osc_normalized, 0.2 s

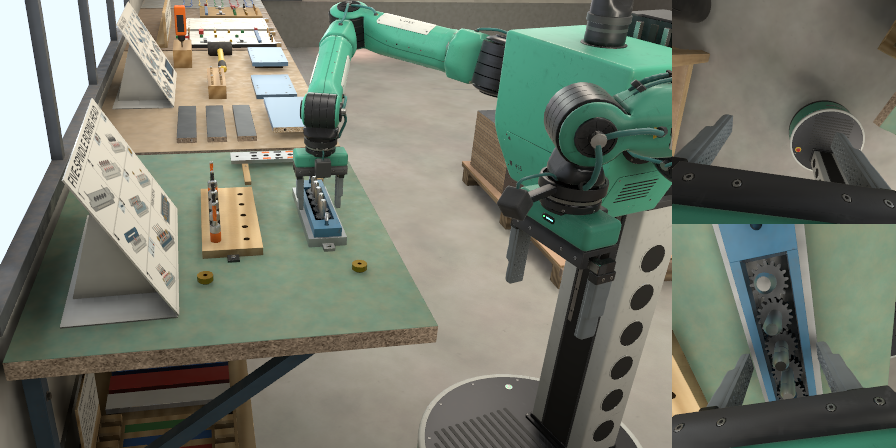R 472 -305 46, 0 0 -100, -97 24 0, 71. L 509 430 258, 0 0 -100, 0 -100 0, 110. Base. Camera 1015 911 675, -39 -80 -46, -91 42 4

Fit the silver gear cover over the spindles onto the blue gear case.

[-0.013, -0.094, 0.207, 0.001, 0.002, -0.112, -0.29, 0.000, 0.000, 0.000, 0.000, 0.000, 0.000, -1.00, 0.000, 0.000, 0.000]
